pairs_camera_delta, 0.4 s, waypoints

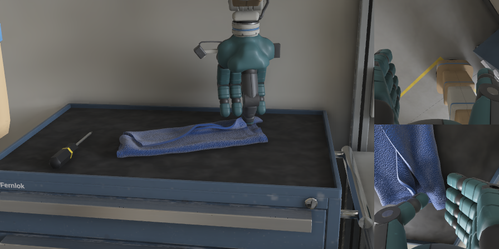R 135 -33 1233, 4 93 37, -9 -36 93, 34, tips 0 -30 180, 43 30 184, 14 30 184, -14 30 184, -43 30 184. L -924 42 924, 3 95 32, 82 -20 53, 156, tips 0 97 180, 43 -93 183, 14 -93 183, -14 -93 183, -43 -93 183. Camera 407, -3 -95 -32

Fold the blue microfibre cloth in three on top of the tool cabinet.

R: position x=-2 y=-24 z=-18 rotation rx=-0.2 ry=+3.2 rz=+1.2 grip=+36 thumb thumb_x=+0 thumb_y=-20 thumb_z=+0 index index_x=+0 index_y=+16 index_z=+0 middle middle_x=+0 middle_y=+16 middle_z=-1 ring ring_x=+0 ring_y=+16 ring_z=-1 little little_x=+0 little_y=+16 little_z=+0 | L: position x=+0 y=+0 z=+0
